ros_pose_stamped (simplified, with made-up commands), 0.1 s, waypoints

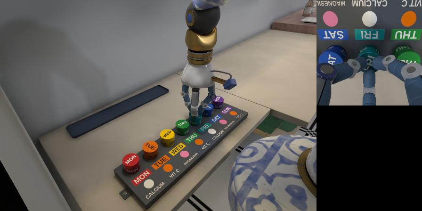R 403 -38 65, 0 0 -100, 51 86 0, 10, tips 0 -13 147, 12 7 146, -11 6 147. Base. Camera 132 347 395, 62 -55 -56, -69 -72 -5
pose: {position: {x: 0.4027, y: -0.0384, z: 0.0653}, orientation: {x: 0.263, y: 0.965, z: -0.001, w: 0.002}}
gripper: {position: 0.0097}
thumb: {thumb_x: 0.0000, thumb_y: -0.0127, thumb_z: 0.1465}
index: {index_x: 0.0119, index_y: 0.0066, index_z: 0.1461}
middle: {middle_x: -0.0106, middle_y: 0.0061, middle_z: 0.1465}
base: {forward: 0.0000, left: 0.0000, turn_left: 0.000}

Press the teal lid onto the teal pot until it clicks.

pose: {position: {x: 0.4026, y: -0.0384, z: 0.0607}, orientation: {x: 0.263, y: 0.965, z: -0.001, w: 0.002}}
gripper: {position: 0.0031}
thumb: {thumb_x: 0.0000, thumb_y: -0.0088, thumb_z: 0.1466}
index: {index_x: 0.0086, index_y: 0.0051, index_z: 0.1462}
middle: {middle_x: -0.0079, middle_y: 0.0048, middle_z: 0.1464}
base: {forward: -0.0004, left: -0.0007, turn_left: 0.001}
